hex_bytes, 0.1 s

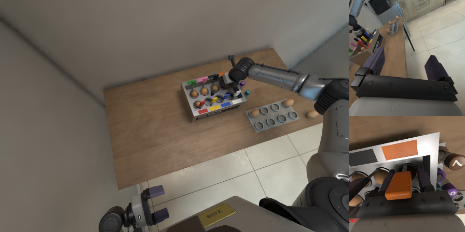R 293 676 449, -7 97 23, 96 0 29, 46. L -43 590 -123, 94 18 28, 15 54 -83, 94. Base. Camera 785, 0 94 34, 100 0 0

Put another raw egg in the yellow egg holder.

83F7FA715800800800628800800800800800800000800800800
